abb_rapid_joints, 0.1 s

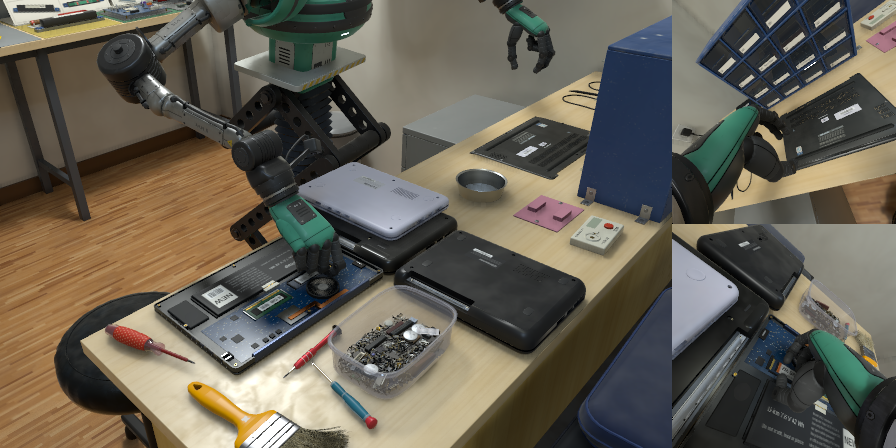R joints -37 53 30 108 56 -45 10, 374 -492 7, -2 5 -100, 99 -16 -3, 9, tips 18 30 106, 18 63 108, 7 45 62, -10 42 56, -22 41 51. L joints 34 92 -38 137 50 -56 58, 425 287 161, 3 0 -100, -100 1 -3, 40, tips 15 -20 124, 23 -74 125, 6 -74 125, -10 -40 66, -21 -39 60. Torso joints 240. Base. Camera 871 -1137 584, -50 70 -51, 82 57 -2
T_ROB_R: MoveAbsJ [-36.7,53.4,29.9,108.0,56.4,-44.8,9.7], vmax, fine, tool0;
T_ROB_R: g_MoveTo 9.1;
T_ROB_R: Set_thumb [17.7,29.9,106.4];
T_ROB_R: Set_index [18.1,63.1,108.2];
T_ROB_R: Set_middle [6.5,44.9,62.4];
T_ROB_R: Set_ring [-10.0,41.9,56.2];
T_ROB_R: Set_little [-21.8,41.4,51.3];
T_ROB_L: MoveAbsJ [33.8,92.4,-38.5,136.7,50.0,-55.9,58.2], vmax, fine, tool0;
T_ROB_L: g_MoveTo 39.7;
T_ROB_L: Set_thumb [15.3,-19.6,124.3];
T_ROB_L: Set_index [23.4,-74.1,125.1];
T_ROB_L: Set_middle [6.3,-74.5,125.1];
T_ROB_L: Set_ring [-10.0,-39.8,65.9];
T_ROB_L: Set_little [-21.5,-39.2,60.0];
Set_torso [240.3];
Set_base [0.0,0.0,0.0];

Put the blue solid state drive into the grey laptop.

T_ROB_R: MoveAbsJ [-36.7,53.4,29.8,108.0,56.4,-44.7,9.6], vmax, fine, tool0;
T_ROB_R: g_MoveTo 12.5;
T_ROB_R: Set_thumb [17.8,27.3,107.0];
T_ROB_R: Set_index [18.1,64.2,108.3];
T_ROB_R: Set_ring [-10.5,41.4,56.8];
T_ROB_R: Set_little [-21.2,40.6,52.0];
T_ROB_L: g_MoveTo 40.2;
T_ROB_L: Set_thumb [15.4,-18.7,124.3];
T_ROB_L: Set_index [23.4,-73.9,125.6];
T_ROB_L: Set_middle [6.3,-74.6,125.1];
T_ROB_L: Set_ring [-10.2,-39.7,65.7];
T_ROB_L: Set_little [-21.3,-39.2,60.1];
